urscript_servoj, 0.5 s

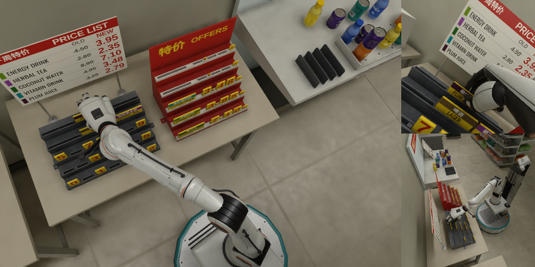R joints -23 22 76 -55 38 44, 822 233 176, 39 -2 -92, 92 -6 39, 12, tips 24 69 172, 30 104 178, 5 101 178, -13 47 95, -28 47 89. Torso joints 262. Base. Camera 223 278 1353, 24 -28 -93, -58 -81 9
servoj([-0.3956, 0.3856, 1.3276, -0.9542, 0.6624, 0.7708])
rq_move(232)
set_thumb([0.024, 0.069, 0.172])
set_index([0.030, 0.104, 0.178])
set_middle([0.005, 0.101, 0.178])
set_ring([-0.013, 0.047, 0.095])
set_little([-0.028, 0.047, 0.089])
set_torso([0.262])
set_base([0.000, 0.000, 0.0000])

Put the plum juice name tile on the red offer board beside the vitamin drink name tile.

servoj([-0.3939, 0.3869, 1.3464, -0.9701, 0.6405, 0.8029])
rq_move(234)
set_index([0.030, 0.105, 0.179])
set_ring([-0.013, 0.046, 0.095])
set_little([-0.027, 0.048, 0.089])
set_base([0.000, 0.000, 0.0001])
